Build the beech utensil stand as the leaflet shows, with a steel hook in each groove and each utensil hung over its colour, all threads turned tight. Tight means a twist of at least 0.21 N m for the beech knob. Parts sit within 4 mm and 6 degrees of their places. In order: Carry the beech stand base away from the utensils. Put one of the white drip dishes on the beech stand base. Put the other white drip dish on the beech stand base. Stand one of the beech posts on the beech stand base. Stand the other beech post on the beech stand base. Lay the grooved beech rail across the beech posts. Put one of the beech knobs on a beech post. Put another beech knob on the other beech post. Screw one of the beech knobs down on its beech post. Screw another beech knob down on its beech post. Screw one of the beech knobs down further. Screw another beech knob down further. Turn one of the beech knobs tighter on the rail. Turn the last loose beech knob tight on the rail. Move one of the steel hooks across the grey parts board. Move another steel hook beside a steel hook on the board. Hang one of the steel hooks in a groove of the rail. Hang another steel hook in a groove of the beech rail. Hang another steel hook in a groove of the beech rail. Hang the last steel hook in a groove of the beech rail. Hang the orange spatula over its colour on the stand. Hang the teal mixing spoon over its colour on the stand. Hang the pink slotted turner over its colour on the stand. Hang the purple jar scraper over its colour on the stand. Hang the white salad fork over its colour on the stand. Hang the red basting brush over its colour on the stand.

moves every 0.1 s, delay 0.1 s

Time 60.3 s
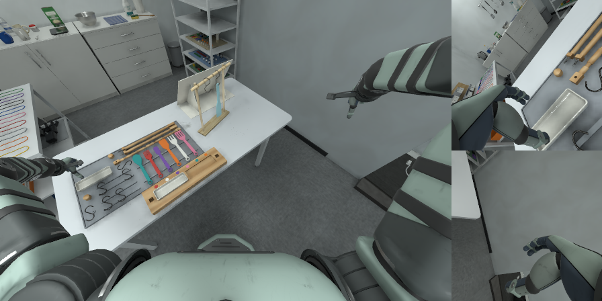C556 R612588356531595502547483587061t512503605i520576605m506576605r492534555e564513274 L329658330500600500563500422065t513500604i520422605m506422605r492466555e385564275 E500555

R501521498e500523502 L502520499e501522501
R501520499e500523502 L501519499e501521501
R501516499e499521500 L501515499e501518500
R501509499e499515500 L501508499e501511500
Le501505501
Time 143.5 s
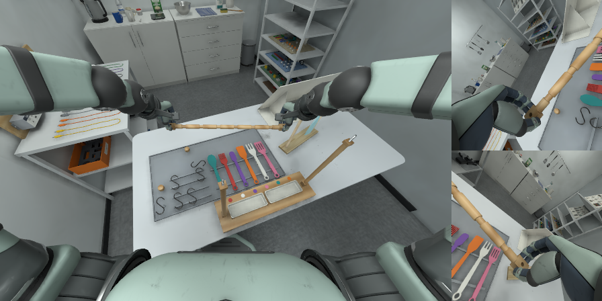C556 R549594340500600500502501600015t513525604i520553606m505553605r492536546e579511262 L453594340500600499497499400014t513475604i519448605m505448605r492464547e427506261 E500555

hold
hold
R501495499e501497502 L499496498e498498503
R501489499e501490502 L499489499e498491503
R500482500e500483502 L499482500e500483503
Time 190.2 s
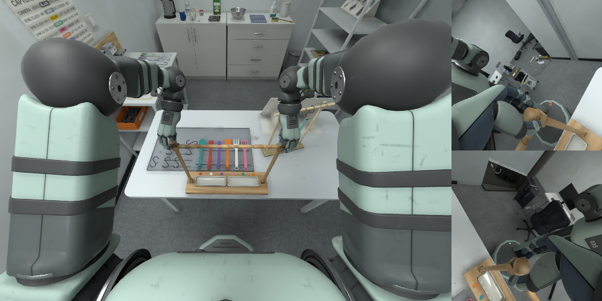C556 R550604330497599517517517403043t513511605i520567606m505567606r492534555e540521285 L452606330498600500524500597032t512483605i521440605m504437605r492464548e454527291 E500555

Li499493500r500502506
Lm501499500r500501505
Lt501501500
hold
Lr500500501
hold
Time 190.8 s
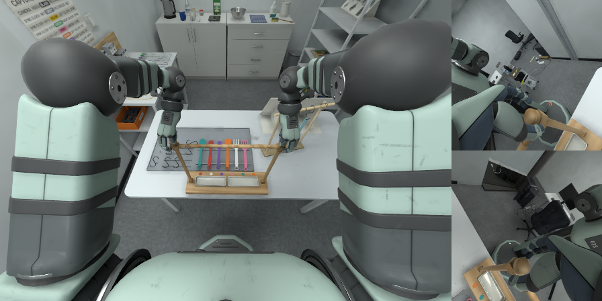C556 R550604330496599517517517403043t513511605i520567606m505567606r492534555e540521285 L451606330498600500524500597042t513488605i520433605m505433605r492466555e454527291 E500555

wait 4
L499500499
hold
hold
L500499498
Rt500502500i500498500m500497500 L500499498501498500500
R499500498501500499500t500506500i500495500m500494500 L501499498501485499500
R498500499t500509500i500491500m500491500 L501498497501469497500
Rt500511500i500489500m500489500 L499498497502456497500
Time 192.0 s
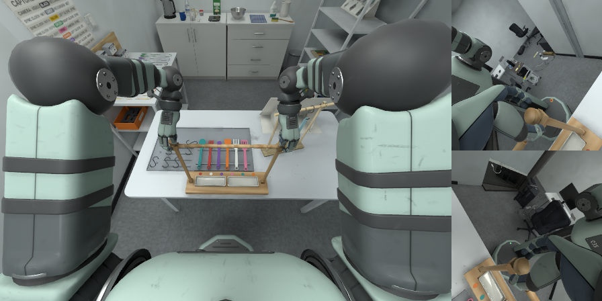C556 R550604330497598517517518403034t513516605i520563606m505562606r492534555e539521285 L452605330499600501502499600042t513488605i520433605m505433605r492466555e444526291 E500555

Rt500511500i500488500m500494500 L498499498502449499500
Rt500505500i500494500m500494500 L499500498502446500500
Rt500502499i500499499m500497499 L501499497502445501500
Rt501507498i500498499m500495498 L503499497502445501500
R502500498500502500500t501512496i499496498m500494497r500500498 L503499498501446501500
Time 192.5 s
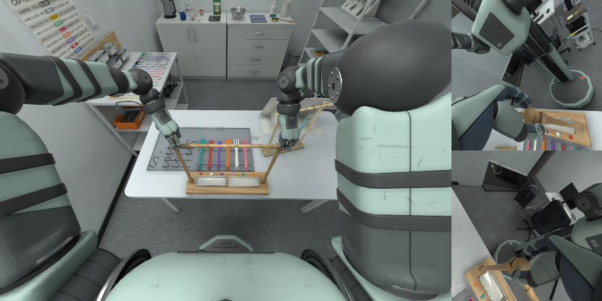C556 R550604330497598517517517403023t513520605i520556605m506556606r492534555e540521285 L452605330496600503418495557042t513488605i520433605m505433605r492466555e421523282 E500555

R501499498500515500500t501514496i499495498 L502499499500446501500
R500499498501531500500t501511497i499495499r500500497 L502500499500446502500e475493472
R500499499501544500500t501510498 L503500500500446502500
R500499498500551500500r500500498 L503499500500446502500
R500499498500553500500r500500498 L503498500499446502500
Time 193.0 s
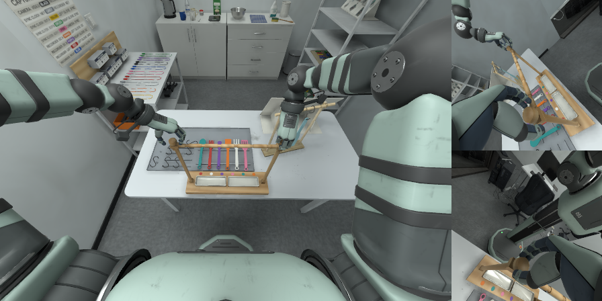C556 R550604330508598516460518410022t512521605i520555605m506557606r492534552e557520284 L452605330493600497408492462042t513488605i520433605m505433605r492466555e409518267 E500555

R500499499501554500500 L502498500499446502500
R499499499501555500500t502511497r500500498e536493483 L501499501499445502500
R499499500500554500500r500500498 L500499501498445501500
R499499500500554500500t503512497m499493498 L500499501498445500500
R499499500501555500500r500501498 L500499500498445500500
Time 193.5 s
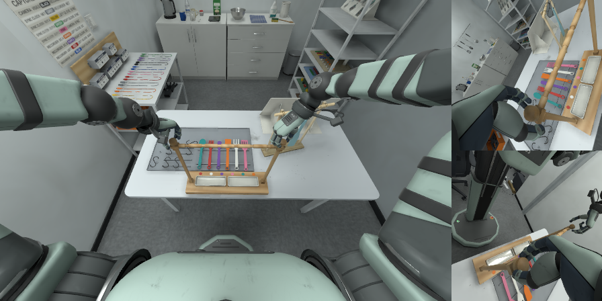C556 R549604330518598503403518485022t512522604i520555605m506557606r492534549e573516275 L452605330498599488482488402042t513488605i520433605m505433605r492466555e422509263 E500555

R500499500501554500500i499495498 L499499500498445500500
R500499500500554500500 L499499500499445499500
R500499501500555500500 L499499500499445499500
R499499501500555499500r499501499 L498500499499445498500
R499499501501554499500 L497500499499445498500
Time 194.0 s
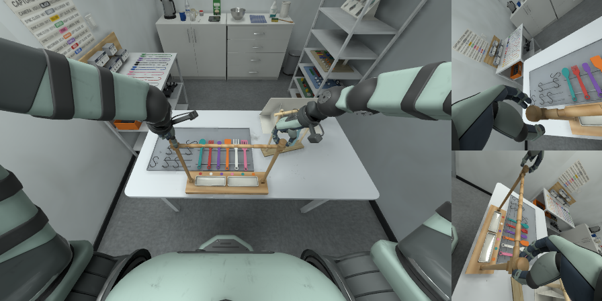C556 R549604331512598487435518574021t513522604i520555605m505556606r492535547e574510264 L452605331511599490572485432042t513488605i520433605m505433605r492466555e444508269 E500555

R500499500501554500500 L497500499499445498500
R500499500501554500500 L498500498499446499500
R500499500500555500500e465494503 L498500497500446499500
R501499500500555500500 L499500497500446500500
R501499499500555500500 L499499497500445500500
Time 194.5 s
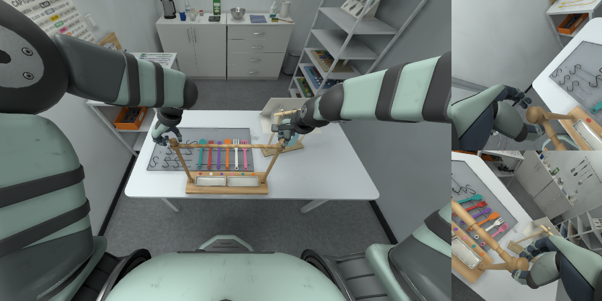C556 R549604331495598483528517595021t513522604i520555605m505556606r491535547e558505263 L452605331517598505595482525042t513488605i520433605m505433605r492466555e452516280 E500555

R501499499501554500500 L499500497500446500500
R501498499501555499500 L500500497500446499500
R501498498501555500500 L500500497500446499500
R500499498501555500500 L500500497500445500500e481514514
R501499497501555500500 L501501497500446500500
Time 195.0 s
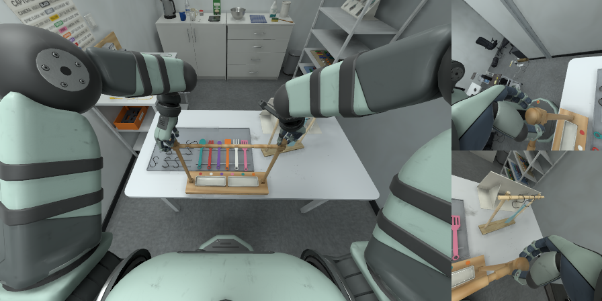C556 R550604331483599496594517528021t513522604i520555605m505556606r491535547e543509270 L452605330506598517530482594042t513488605i520433605m505433605r492466555e446524289 E500555

R501499497500555500500t500512497r500501500 L501501497500447500500e460512508
R501499497500555500500 L501501497499452500500
R500499497500554499500 L501501498499461500500
R500499497501554500500 L500500498500477500500
R500499497501554500500
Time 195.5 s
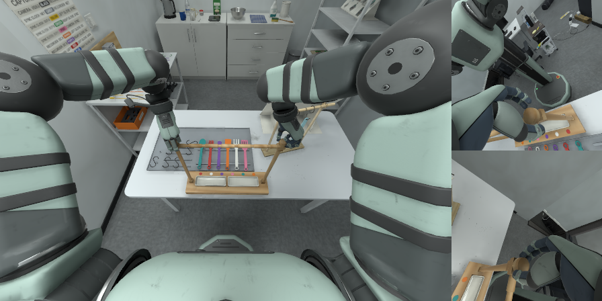C556 R550604330487598512574518435021t512522604i520555605m505556606r491536547e544518282 L452606330493598516457483589042t513488605i520433605m505433605r492466555e426531291 E500555

R501499496501553500500
R501500497500554500500 L503499498
R501500497500555500500
R499500498501553500500e544515509
R498500498501547500500t503512497m500493497
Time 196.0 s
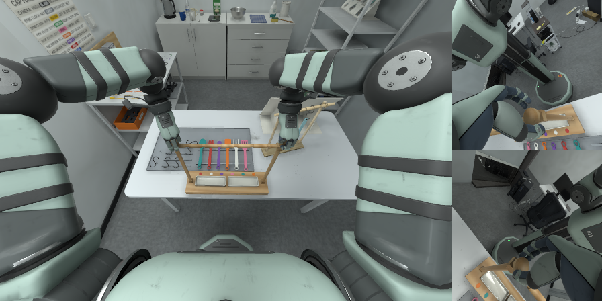C556 R550604330503598518485518403021t512522604i520555605m505556606r491536547e561526290 L452605330493598516457482588042t513488605i520433605m505433605r492466555e425531291 E500555

R499499498501539500500
R500499498500524500500
hold
hold
hold
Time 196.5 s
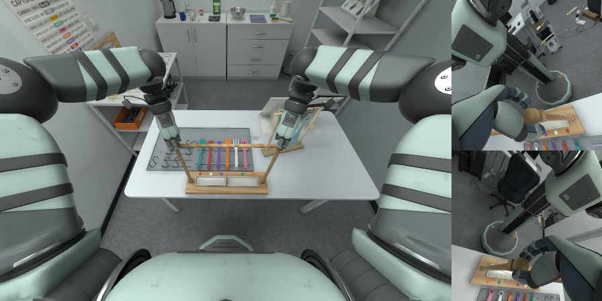C556 R550604330509598515451517415021t513522604i520555605m505556605r491536547e573531290 L452605330493598516457482588042t513488605i520433605m505433605r492466555e425531291 E500555

hold
hold
R499499497
hold
hold
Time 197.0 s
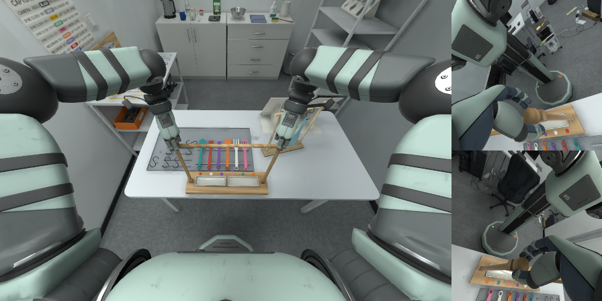C556 R549604330509598515451518414021t513522604i520555605m505556605r491536547e573531290 L452605330493598516457482588042t513488605i520433605m505433605r492466555e425531291 E500555

hold
Rt500506499i500498500m500497499
Rt499500500i500499500m500499500
Rt500499500i500501500m500501500
hold
Rt501500500i500501500m500501500
Rt500499500i500502500m500501500
Rt500495500i500505500m500505500
Rt500492500i500509500m500508500r500499504
